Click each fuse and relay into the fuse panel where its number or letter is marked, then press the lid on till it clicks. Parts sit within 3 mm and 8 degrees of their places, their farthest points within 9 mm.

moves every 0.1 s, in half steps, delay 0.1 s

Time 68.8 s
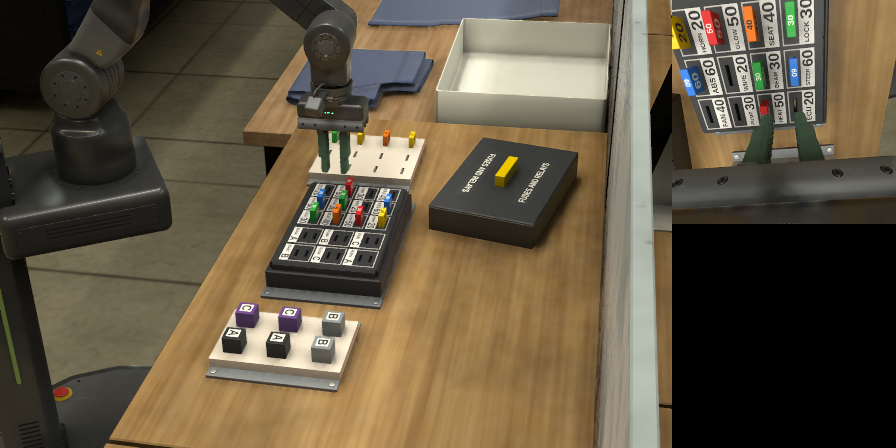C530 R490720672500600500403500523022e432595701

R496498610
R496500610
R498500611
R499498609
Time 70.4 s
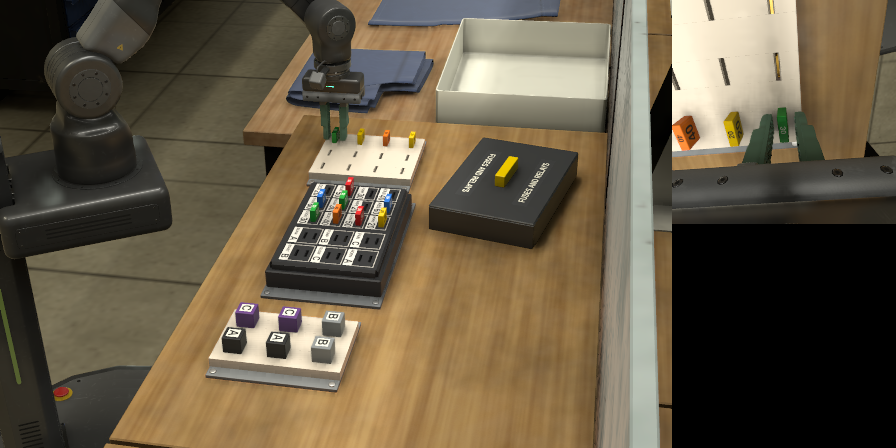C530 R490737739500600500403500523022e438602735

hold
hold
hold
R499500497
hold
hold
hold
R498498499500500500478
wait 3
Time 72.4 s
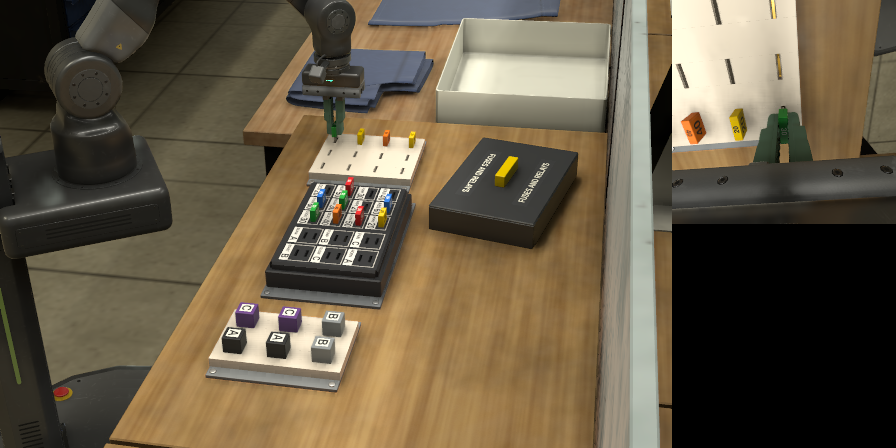C530 R490733739500600500403500523008e435599733

R514450433
R518464414
R519478408
R520488406
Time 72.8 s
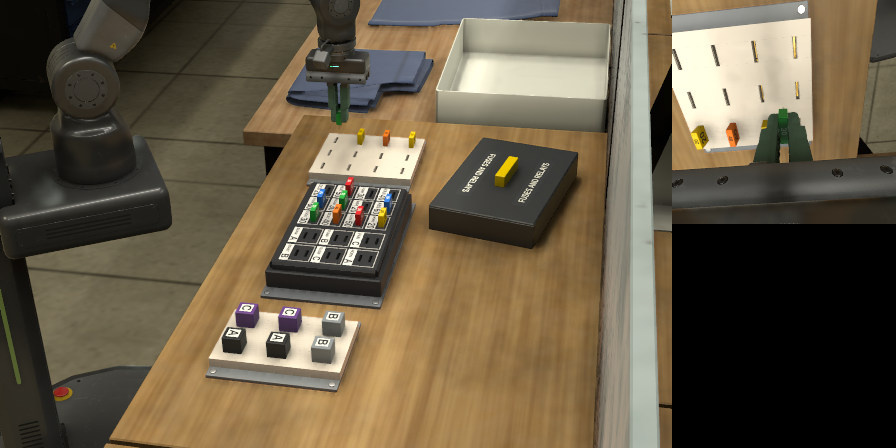C530 R492723728500600500403500523008e430595724

R519494403
R519498403
R519498403
R518498405
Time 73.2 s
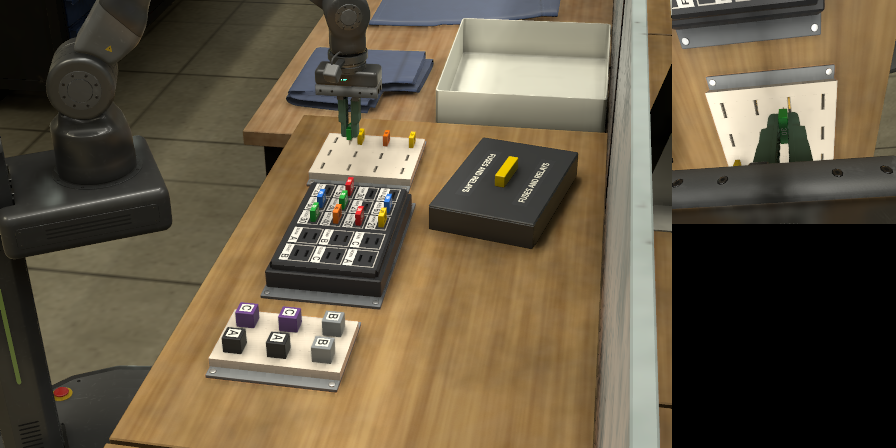C530 R497720707500600500403500523008e434595714

R518498405498500499500
R519500403
R518504405
R517510420
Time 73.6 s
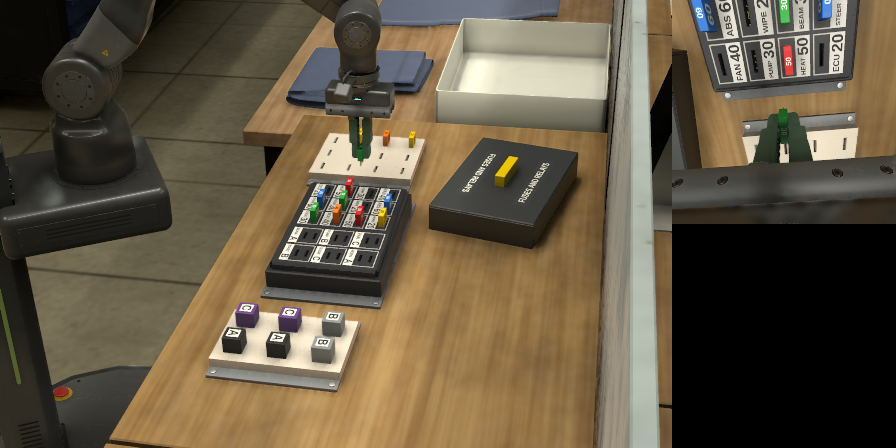C530 R502720682500600500403500523008e438598704

R511520447
R504522472
R499518490
R498510499
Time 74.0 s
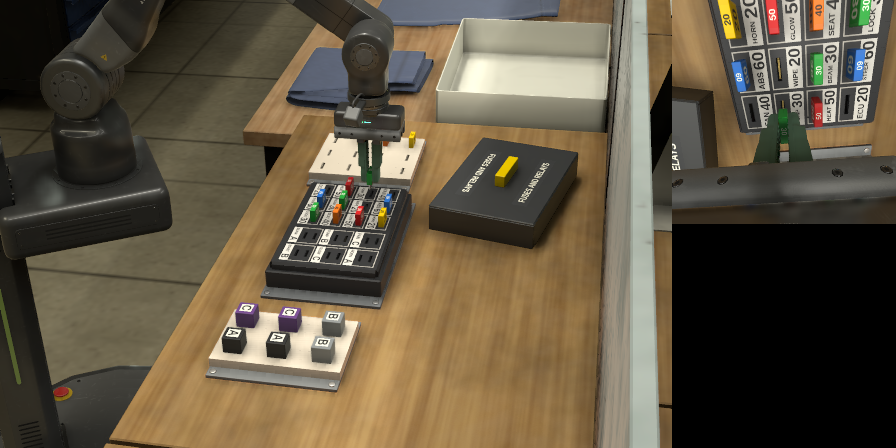C530 R505725669500600500403500523008e443603697

hold
hold
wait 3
R495498504
hold
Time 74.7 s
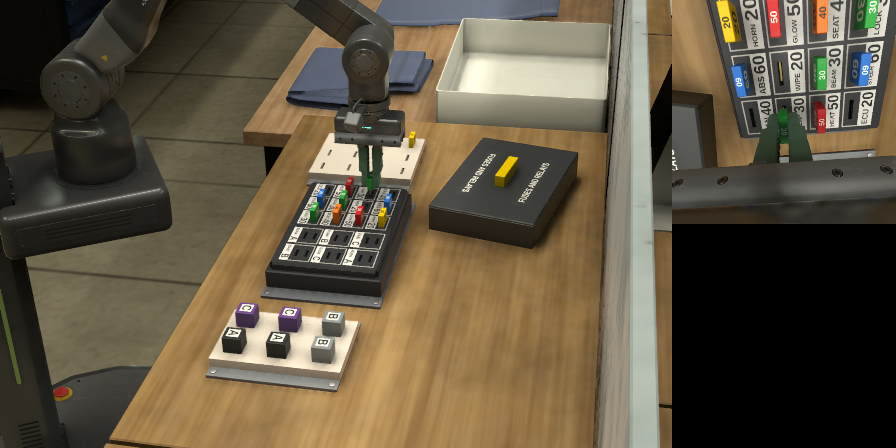C530 R505726669500600500403500523008e444603697

hold
hold
R499506502
R499514502
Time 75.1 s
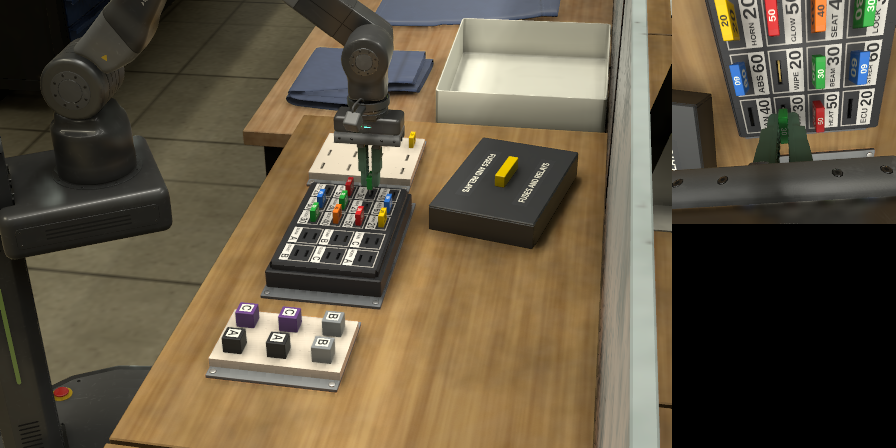C530 R505726669500600500403500523008e444603697

R497516501
R497518501
R497522501
R497522501500498500500
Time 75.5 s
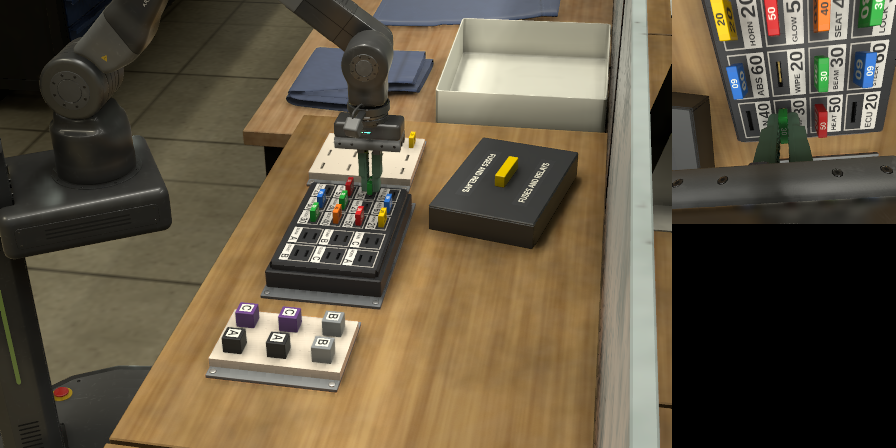C530 R505728669500600500403500523008e446604697

R497526501
R499530502
R499534502
R499536502
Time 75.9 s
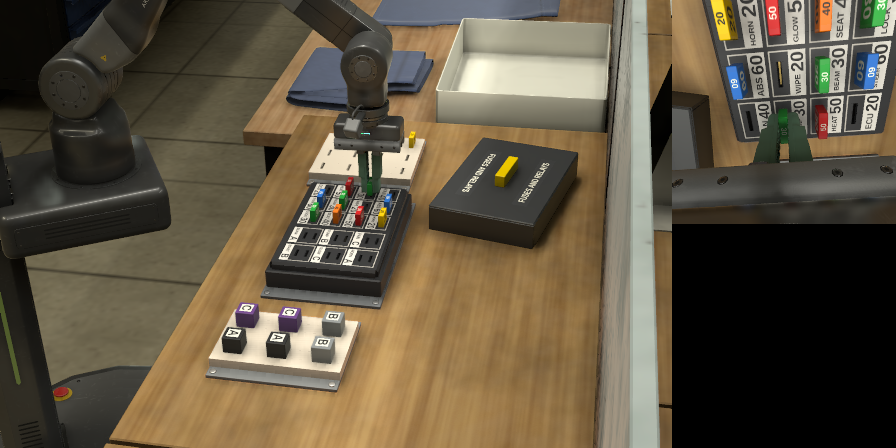C530 R505729669501600500402501522008e446605697

R502500501
hold
hold
hold
hold
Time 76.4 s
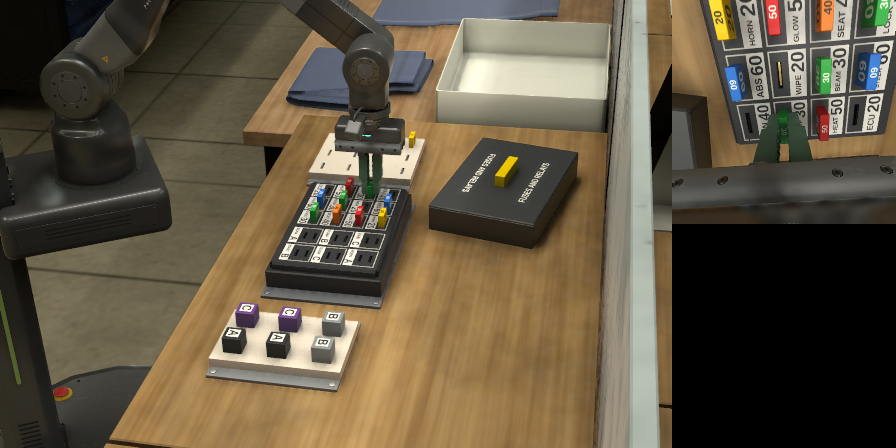C530 R505730669500600500403500522008e446605697

R500498500499500497500
R500494500
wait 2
R500494500499500497514
hold
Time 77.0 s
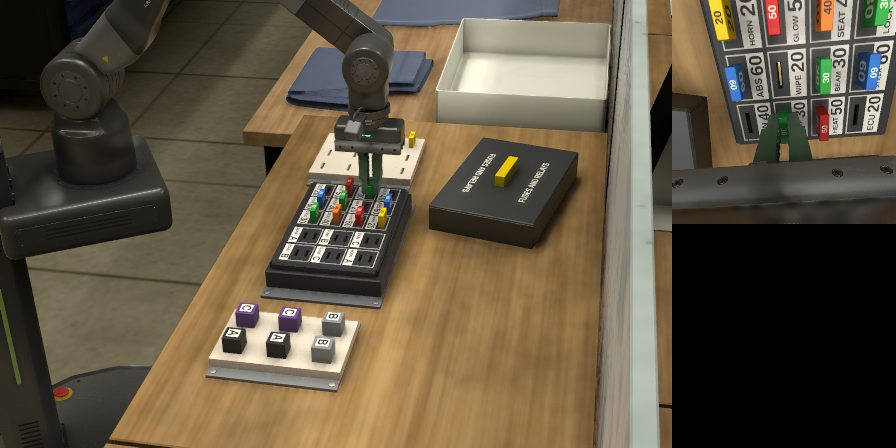C530 R505730669500600500403500522008e446605697

hold
hold
hold
hold
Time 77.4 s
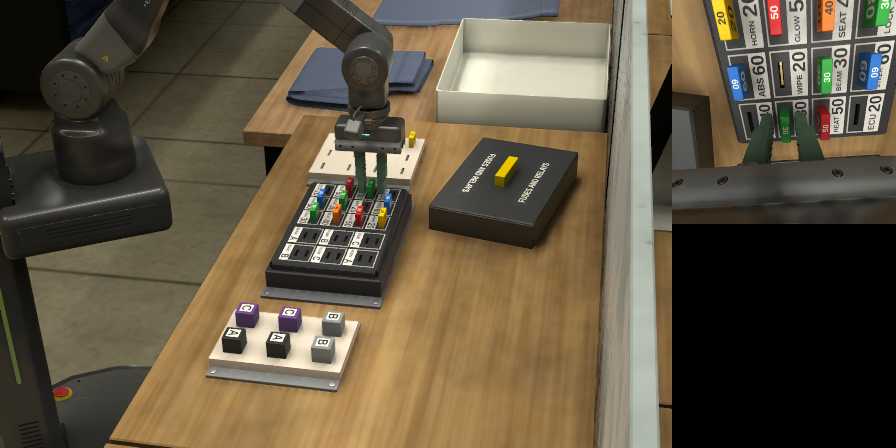C530 R505729669501600499403501522022e446605697

R497490501
R496474503
R495464518
R494460544
